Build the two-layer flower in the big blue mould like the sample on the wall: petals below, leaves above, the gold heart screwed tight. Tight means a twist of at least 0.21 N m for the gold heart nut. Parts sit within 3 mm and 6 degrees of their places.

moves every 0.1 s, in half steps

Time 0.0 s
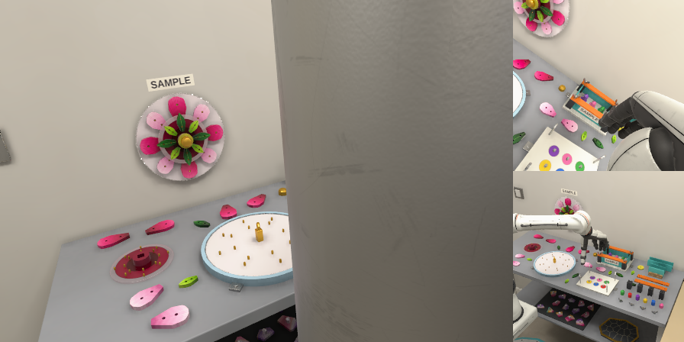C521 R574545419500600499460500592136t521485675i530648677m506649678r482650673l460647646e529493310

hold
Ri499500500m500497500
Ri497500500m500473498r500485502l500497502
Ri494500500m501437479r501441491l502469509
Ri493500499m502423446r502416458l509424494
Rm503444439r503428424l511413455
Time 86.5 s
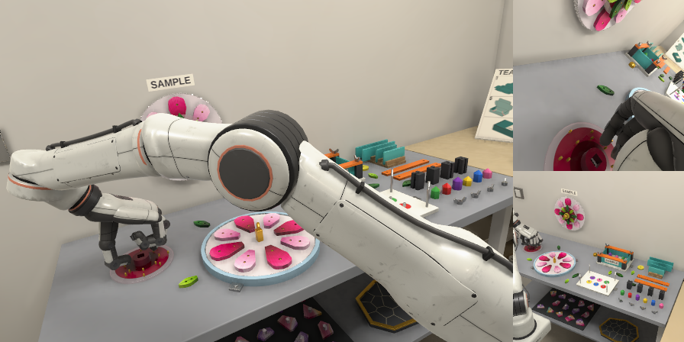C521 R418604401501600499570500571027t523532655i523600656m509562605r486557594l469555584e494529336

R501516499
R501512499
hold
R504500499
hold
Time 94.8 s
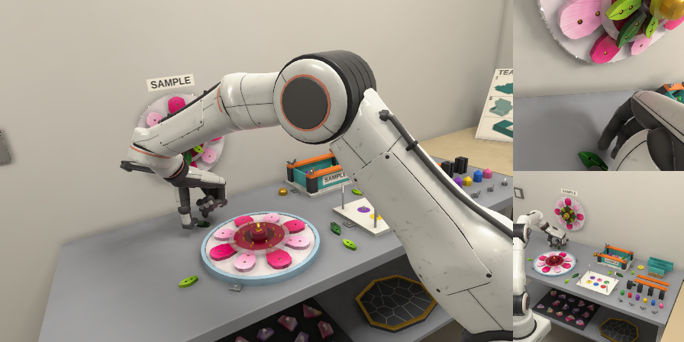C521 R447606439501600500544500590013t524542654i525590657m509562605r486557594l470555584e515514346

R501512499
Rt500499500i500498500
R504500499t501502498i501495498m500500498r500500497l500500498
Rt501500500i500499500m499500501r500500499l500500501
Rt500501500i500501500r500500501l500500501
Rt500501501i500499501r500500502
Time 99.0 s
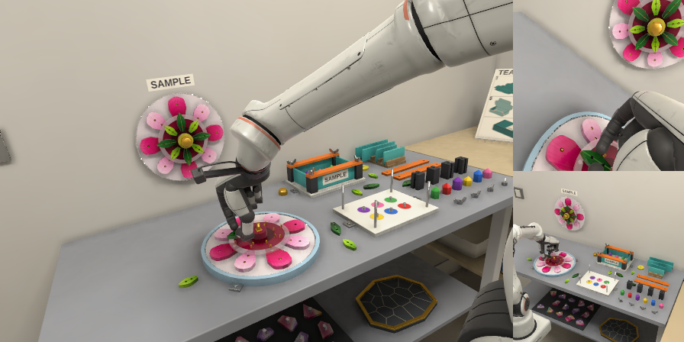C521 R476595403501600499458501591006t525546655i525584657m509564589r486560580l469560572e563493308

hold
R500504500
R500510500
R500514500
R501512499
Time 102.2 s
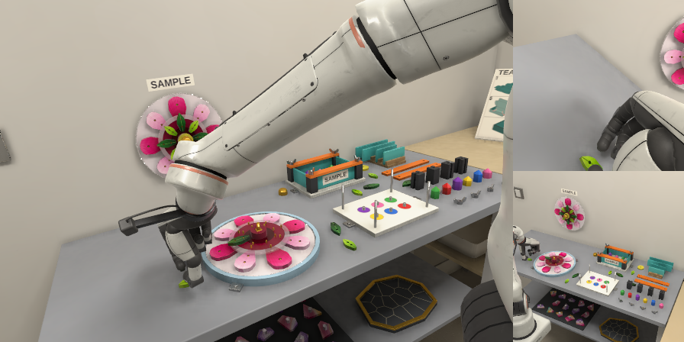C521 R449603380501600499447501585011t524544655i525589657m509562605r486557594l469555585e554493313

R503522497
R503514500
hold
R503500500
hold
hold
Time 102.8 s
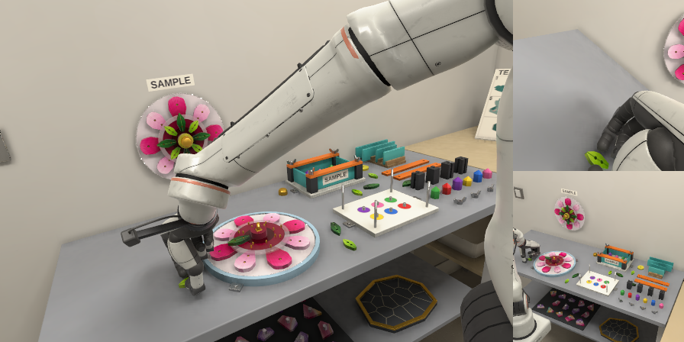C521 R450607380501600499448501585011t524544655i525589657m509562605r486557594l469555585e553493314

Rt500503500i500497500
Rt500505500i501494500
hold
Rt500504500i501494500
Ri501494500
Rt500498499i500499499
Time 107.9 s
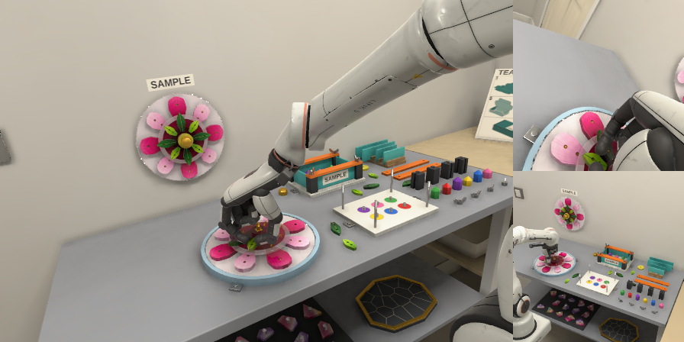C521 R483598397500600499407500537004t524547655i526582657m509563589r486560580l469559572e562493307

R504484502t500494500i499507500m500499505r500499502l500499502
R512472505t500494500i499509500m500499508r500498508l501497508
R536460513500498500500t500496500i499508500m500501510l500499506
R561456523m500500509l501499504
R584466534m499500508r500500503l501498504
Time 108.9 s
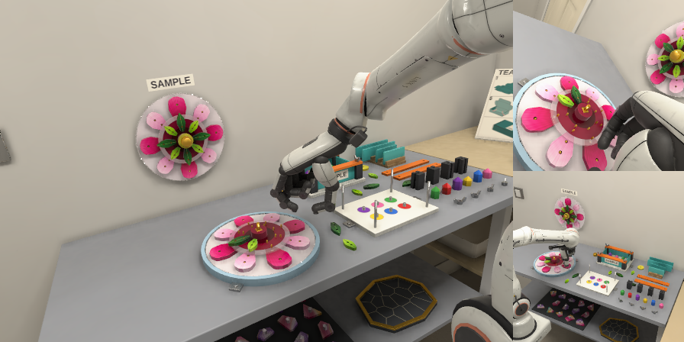C521 R518590412498600500406498535015t524540655i525593657m509562605r486557592l469555584e561493308

R587542535t500501499r500500502
R572548530
R547546517
R522536507
R507520502
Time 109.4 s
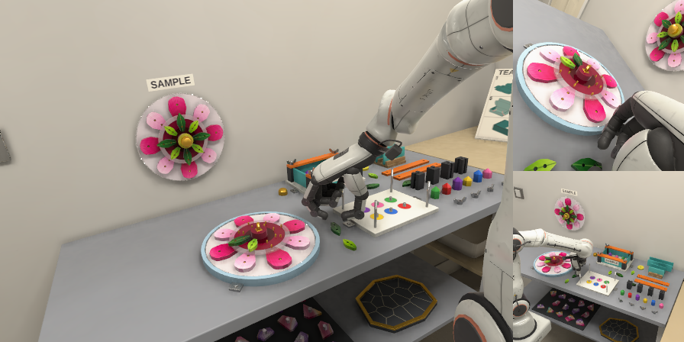C521 R534601418499600498406499533015t524541654i525593657m509562605r486557594l469555584e561493320

hold
hold
hold
R499510499
R499522499
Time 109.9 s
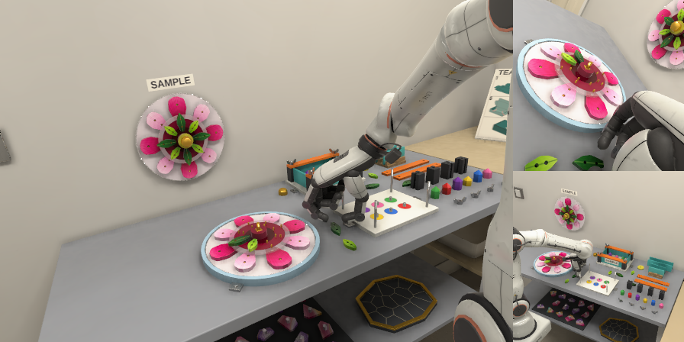C521 R534603418500600499406500533015t524541654i525593657m509562605r486557594l469555584e561493320

R500522497
R501514499
R500506500
hold
hold
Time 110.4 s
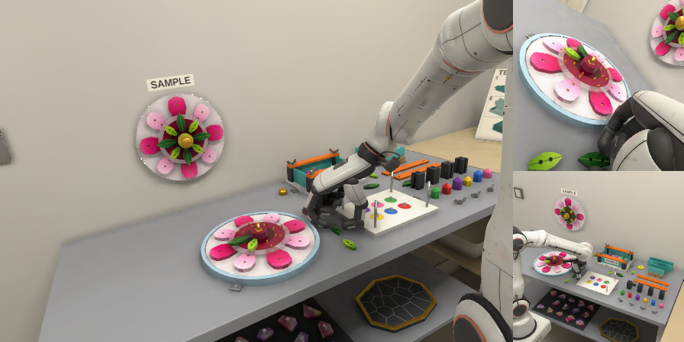C521 R534607418500600499406500533015t524541654i525593657m509562605r486557594l469555584e561493322

R501498499
Rt500502500i500497499
Rt500504500i500494499
Ri500495500
Rt500503500i500495500
Rt500502500i500495500
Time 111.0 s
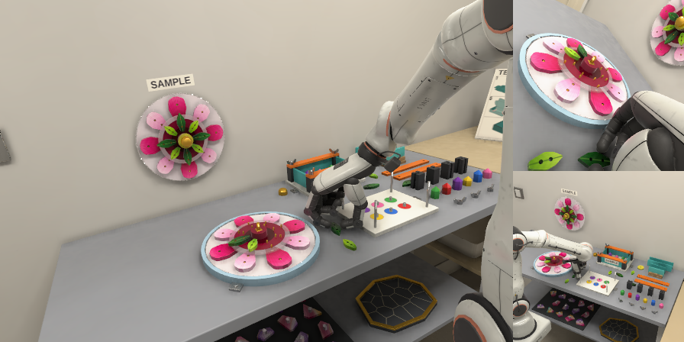C521 R534607418500600499406500533008t524545654i525587657m509562605r486557594l469555584e561493322

Rt500502500i501495500
Rt500503500i501495500
Rt500499500i500499500
Rt500501499i500498498m500500499r500500499l501500499
Rt500504498i500496497m500500496r500500496l501501497
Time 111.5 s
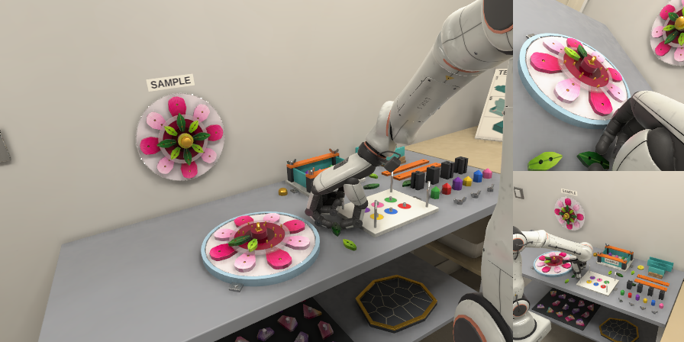C521 R534606418500600499406500533005t524546654i525583656m509562604r486557593l470555584e561493322

Rt501505498i501495497m500500495l501501496
R500498500m500500495r500500496l501501496
R500496500t501506498i501494498m500500495r499500496l501501496
Rm500500496r499500496
Rt500506498m500500496r500501496l500501497
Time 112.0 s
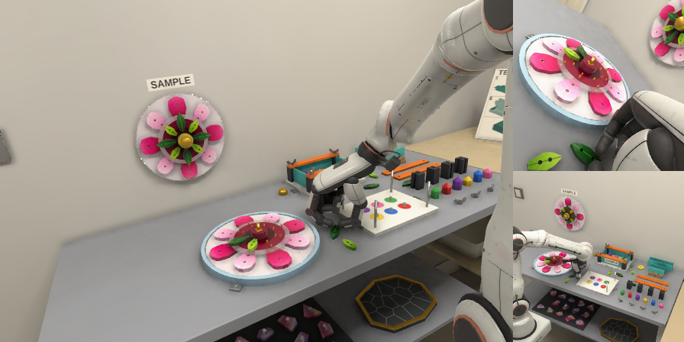C521 R534606418500600499406500533000t525549654i526580655m509562596r486557587l470557578e561493322

Rt500503499i500498500m500500496r500501496l500501497
Rt500501500i500500501m500500496r500501496l500501497
R500496497i500500501m500501498r499502498
R497484497500498500500t500501501i500499500m500501500l501500500
R489468494500496500500t500502500i500498499l500500501
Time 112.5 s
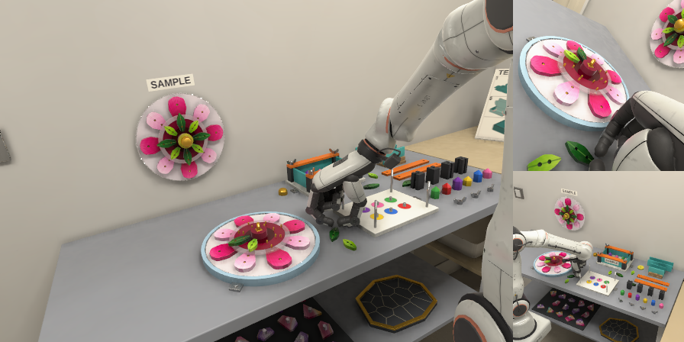C521 R533604418500600499405500532000t525551654i526578656m509563593r486559583l470558575e561493321

R467454484501488499500t499504501i500496501m499499513r500498511l501497510
R444448470500480500500t499504501
R421454460500472500500t499504501i500497501
R410464457500466500500t500504500m500501503l500500502
R437480468499474501500t500504500
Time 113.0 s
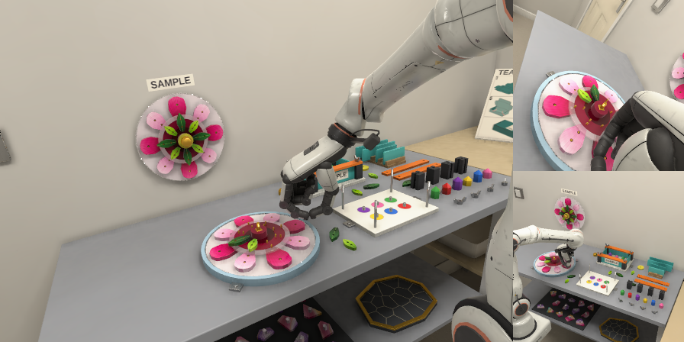C521 R515592409501600500400501510000t524557655i526576657m509561605r486557594l470555585e560493314

R478494487t501501499i501497499m500501500
Rt501503498i501494497m500501497r500500497l501501497
R501498499500500500500t501501499i501496498m500500497
R503492500500502500500t500500499i500499499m500499497r500500497
R508480500501506501500t500493501i499508500m500499500r500500501l501500500
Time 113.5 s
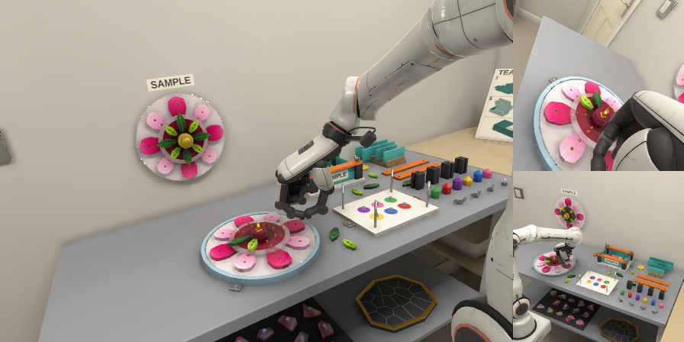C521 R514591408501600500400501509000t524556654i527575657m509561602r486557591l470556582e560493314

R518476502501518501500t500487500i498516500m500500503r500500503l500500502
R525484504500530500500t500486501i498516500
R532496506499540501500l500500502
R539508508500548500500i499504500
R541516507500550500500
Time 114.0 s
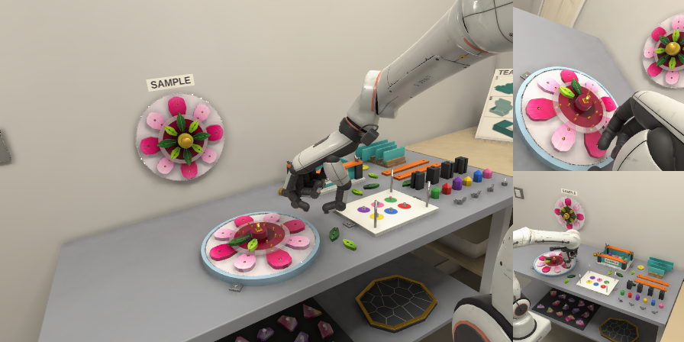C521 R522590410500600499409500542014t524541655i525592657m509562605r486557594l470556585e561493305

R544524507501550499500
R541532507501548499500
R535540506501544499500
R527542506501532499500
R515538502501516499500
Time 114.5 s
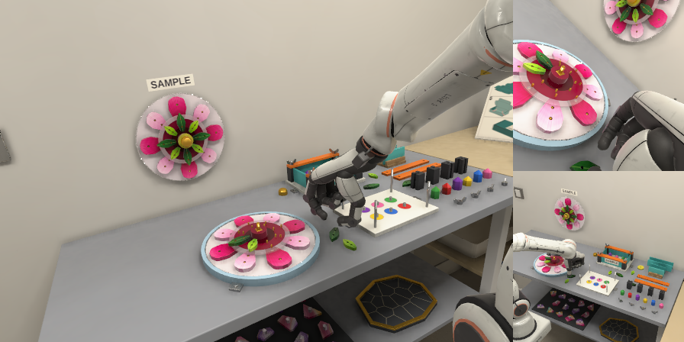C521 R531598412499600498431500572014t524541655i524592657m509562605r486557594l470556585e561493297

R507526499501506499500
hold
hold
R500500500501500499500
R501512501
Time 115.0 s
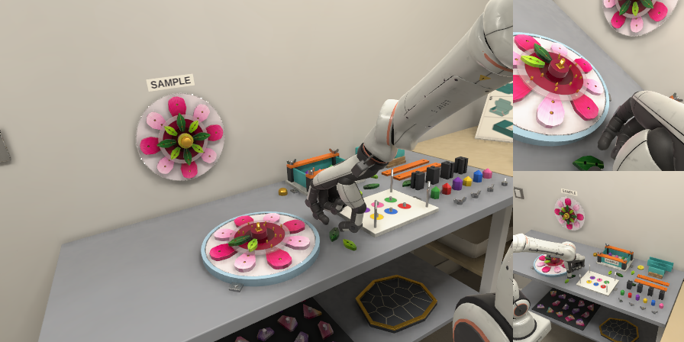C521 R532602412500600499433500574014t524541655i524592657m509562605r486557594l470556585e561493298

R501520501501502499500
R500520500
R499516499500500500500
hold
hold
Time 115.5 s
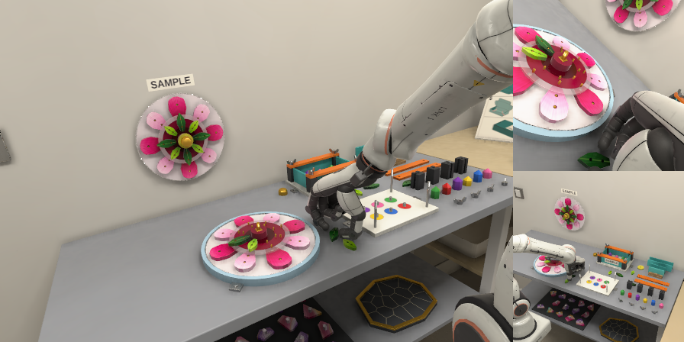C521 R532606412500600500434501575014t524541655i524592657m509562605r486557594l470556585e561493300

hold
hold
Rt500506499i500497500
Rt500508499i501495500
hold
Rt500502500i501495500
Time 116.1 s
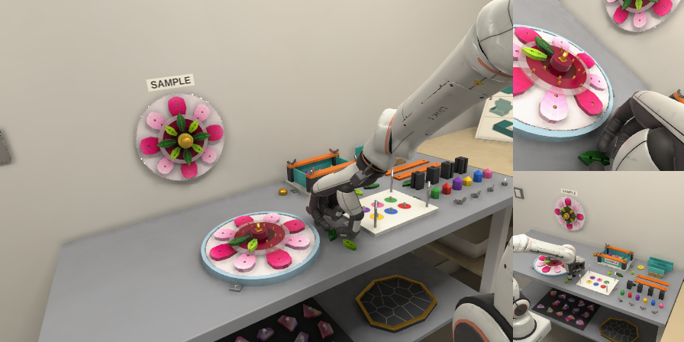C521 R532606412500600500434500575005t524549654i525588657m509562605r486557594l470556585e561493300

Ri500495500
Rt500496500i500499500
Rt500499499i500499499r500500499l500500499
Rt501504498i501495497m500500496r500500496l500500496
Rt501507498i501493497m500500495l501501496
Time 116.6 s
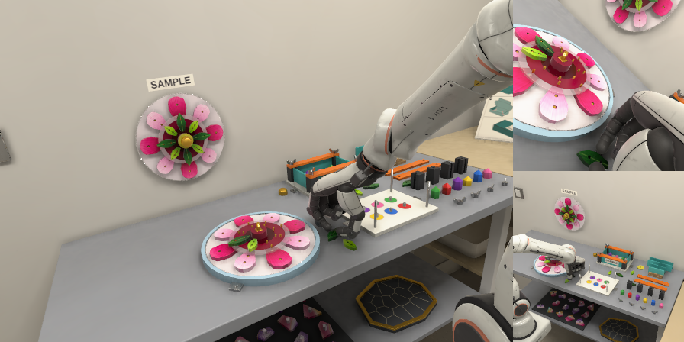C521 R532606412500600500434500575002t525549653i526583655m509562603r486557591l469556582e561493300

Rt500504501i500496501m500500501r500500501l501500501
Rt499502502i500498502
Rt499501502i500498502r500500503
Rt500503500i500497501
Rt500505500i500496501
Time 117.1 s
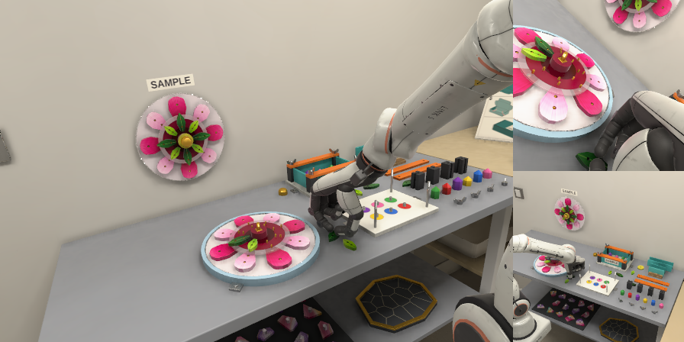C521 R532606412500600500434500575000t524553655i526577656m509561605r486557594l470556584e561493300

Rt500505500i500496501
Rt500504500
Rt500500499i500500501
Rt500503498i500498499m499500500r500500499
R501502499t501505497i501495498m500500496r500500496l500500497
Rt501507497i501494497m500500495l501500496
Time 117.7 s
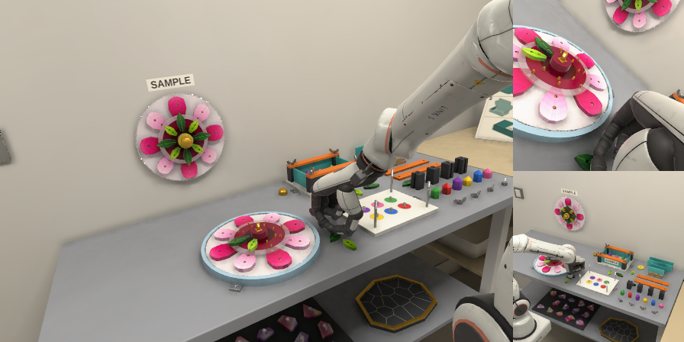C521 R532606412500600500434500575000t524557654i527573656m509561603r486557591l470556583e561493300

R500500500r500500496
Rt500502500i500499500m500500495r500500496l501501496
Rt500501500i501500500m500500496r500500496
Rt500501499i500501500
Rt500497499i499505500m500500501r499500500l501500500
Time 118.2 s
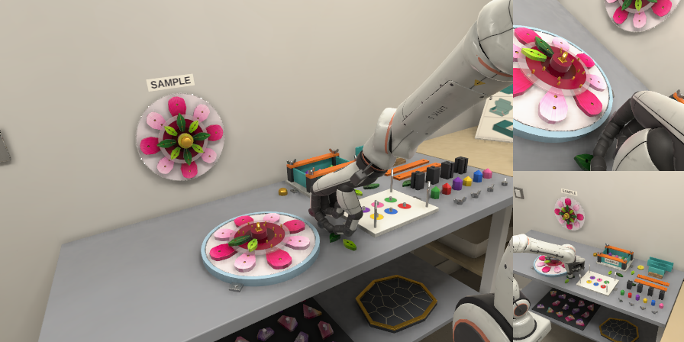C521 R532606412500600500434500575000t524556654i527575656m509561597r486557586l470557578e561493300

Rt500489500i498513501m500499504r500500503l501498503
Rt500484502i498517500m500500507l500499506
Rt500487501i498516501m500501507r500500503
Rt500493500m500500503r500500503l500500504
Rt500497500i499502500m499501502r500500503
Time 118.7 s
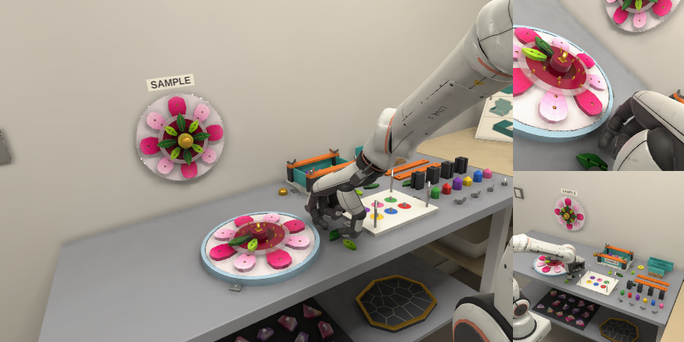C521 R532606412500600500434500575016t524541655i524594657m509561604r486557591l470555584e561493300

Rr500500503
hold
R501490499t500501500i500499500m500500501
R501482499
R501476501
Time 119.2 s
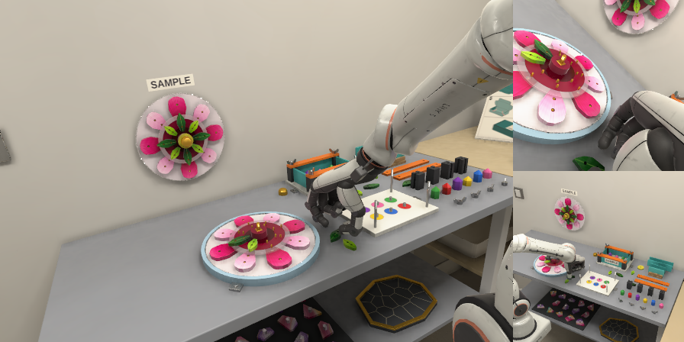C521 R532604412500600500434500575015t524541655i524593657m509562605r486557593l470555585e561493299

R500476500
R500478500
R500482500
R500488500
hold
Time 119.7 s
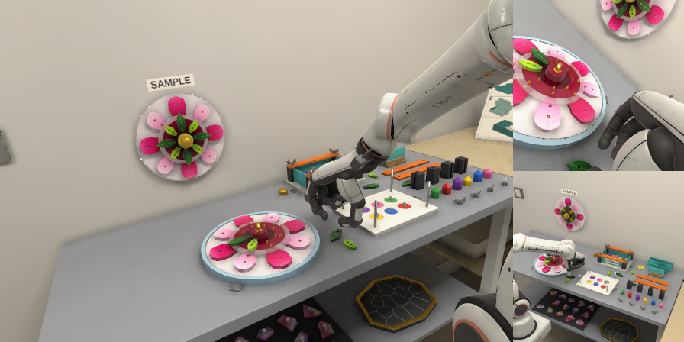C521 R532599412500600500434500575015t524541655i524593657m509562605r486557593l470555585e561494296

hold
hold
R503488497500494500500t500504500i500495500
R503476495500486500500
R503474489500474500500t500501500i500499500
R506482486499462499500t500501499i500498499m500500499r500501499l500500499
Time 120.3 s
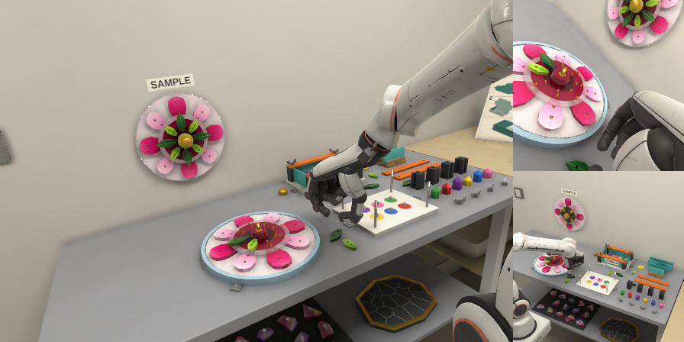C521 R532595411500600500426500567010t524544655i525590657m509562605r486557593l470555585e561494296

R508490485497454500500t500499500i500499500m500501500r500500501l500501500
R508494482499448501500i500499499m500501500l500501500
R508498482499446501500t501502499i501497499m500500499r499500499l500500499
R508504482497446500500t500501500i500499500m500500501r499500500l500499500
R508508482497446500500t500503499i500497499m500500499r500500498l500500499
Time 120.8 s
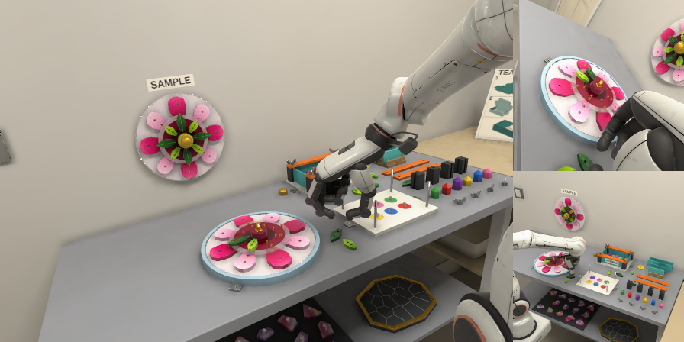C521 R534594406500600501403500525009t525545654i525588656m509562604r486557593l469556584e560493306

R508508482497446500500t500504499i500496499m500500496r500500496l501501496
R507512481496446498500t500499500i500499500m500500501r500500501l501500500
R507516481496446498500t500499501i500502501
R508518482497450500500r500500503
R508520485497456500500i500501500l500500501
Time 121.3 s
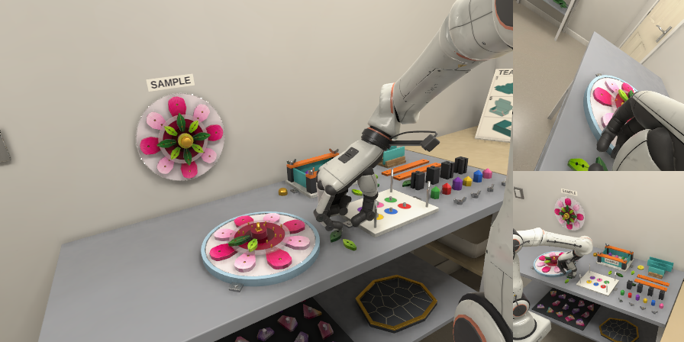C521 R536597401500600501403500475009t524545655i525589657m509562605r486557594l470555584e561493319

R505524488496468498500
R503526492497482500500
R502516496497492500500
hold
hold
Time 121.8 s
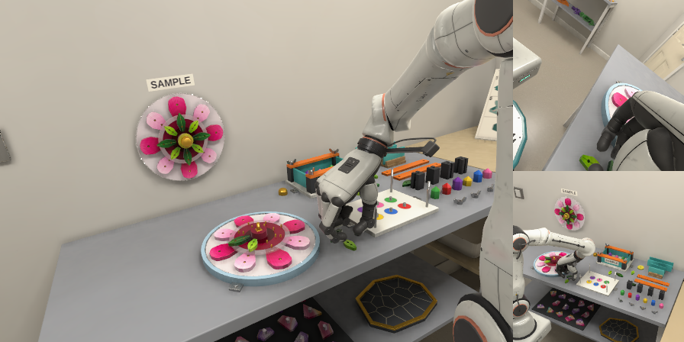C521 R537602400500600499409500459009t524545655i525589656m509562605r486557594l470555584e561494325

R500512497500496500500
R499522496500494500500
R500522497500496500500
R500514500
R500506500
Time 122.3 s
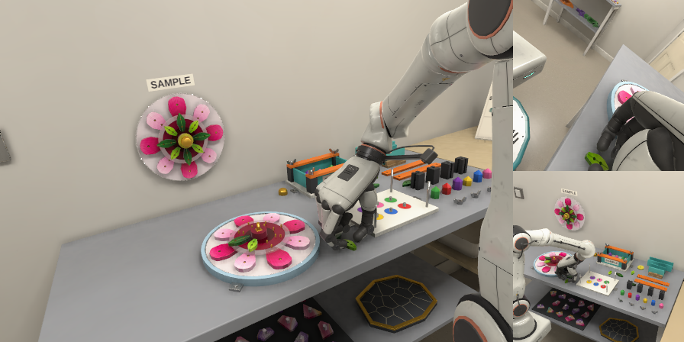C521 R537606399500600499410500456009t524545655i525589656m509562605r486557594l470555584e561494327

hold
hold
Rt500505500i500496500
R501500499
Rt500505500i500496500
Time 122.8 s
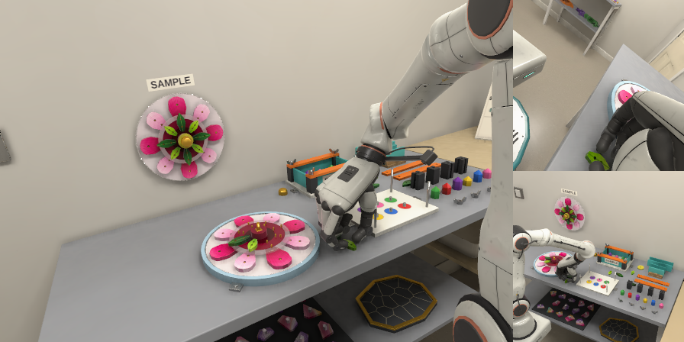C521 R537606399500600499410500456003t524549655i525586657m509562605r486557594l470555584e561494327

Rt500503500i501496500
Rt500502500i501496500
Rt500499499i500498499
Rt500502498i500497498m500500497r500501497l500500498
Rt501504497i501495497m500499495r500500496l501501496
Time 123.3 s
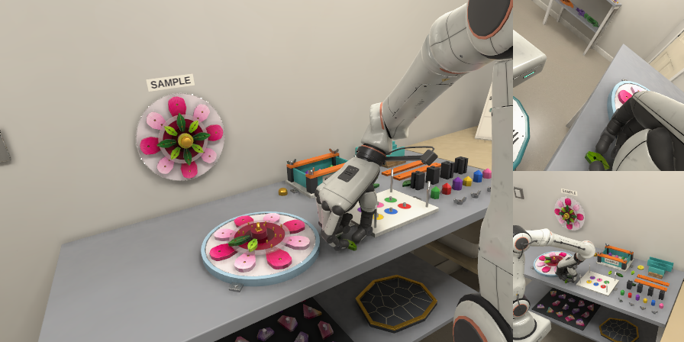C521 R537606399500600499410500456003t524549655i525584657m509562604r486557592l469556583e561494327

Rr500500496
R500496500t501506497i501494497m500500495r500500496l501501496
Rm500500495r500500496l501501497
Rr500501496l501501497
Rm500500496r500501496l500501497
